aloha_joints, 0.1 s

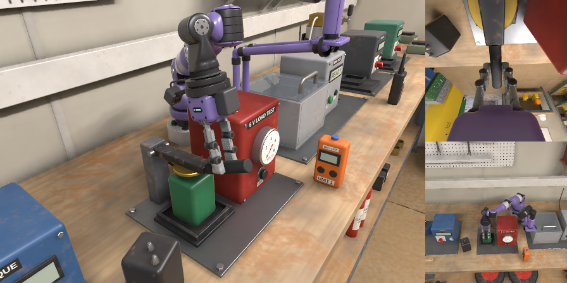R joints -55 59 18 79 97 -114, 280 351 1021, 1 23 -97, -100 0 -1, 22. Camera 612 613 1287, -67 -57 -48, -63 77 -4
[-0.954, 1.033, 0.318, 1.381, 1.696, -1.985, 0.27]

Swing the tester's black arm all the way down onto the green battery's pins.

[-0.957, 1.052, 0.311, 1.406, 1.690, -2.008, 0.53]
